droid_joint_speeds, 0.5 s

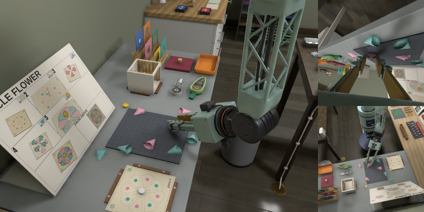R joints -3 50 135 37 -58 4, 783 -131 40, 66 -48 -58, 59 81 0, 37. Torso joints 152. Camera 656 559 666, 22 -75 -62, -96 -28 1

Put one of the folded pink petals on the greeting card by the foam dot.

[-0.13, -0.12, 0.12, -0.15, -0.01, -0.01, 0.82, 0.000]
